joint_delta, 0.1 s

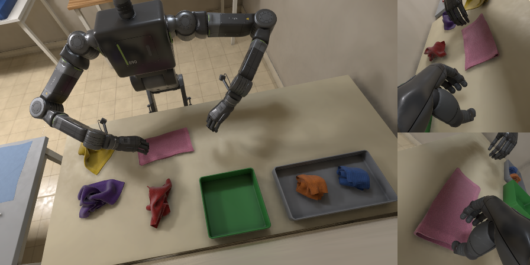R joints 53 48 -68 106 93 -61 -49, 376 -108 65, 0 5 -100, -8 100 5, 46, tips 15 16 124, 21 77 125, 4 78 125, -13 78 122, -28 80 110. L joints 50 83 -65 119 104 -49 -44, 342 288 117, 0 0 -100, -38 93 0, 46, tips 15 -16 124, 21 -77 125, 4 -78 125, -12 -78 122, -28 -80 110. Torso joints 325. Base. Camera 835 204 910, -50 -1 -87, 15 98 -10

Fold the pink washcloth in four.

R500495500491514489475499t500500500i500500500m500500500r500500500l500500500 L498503502493518491470501t500500500i500499500m500500500r500500500l500500500 B500500500
